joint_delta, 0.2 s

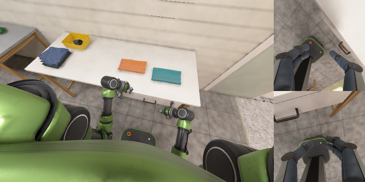R joints 4 -25 132 39 -92 97, 343 -169 826, 18 -2 -98, -14 -99 0, 32, tips 0 -25 146, 12 24 147, -12 24 147. L joints 3 -10 139 32 -99 142, 393 175 927, 1 -2 -100, 66 -75 2, 55, tips 0 37 146, 12 -35 146, -12 -35 146. Torso joints 596. Base. Camera 95 15 1583, 47 11 -88, 22 -97 0

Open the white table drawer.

R480507489509465406501t500500500i500500500m500500500 L537535472521487481501t500500500i500500500m500500500 B500500500
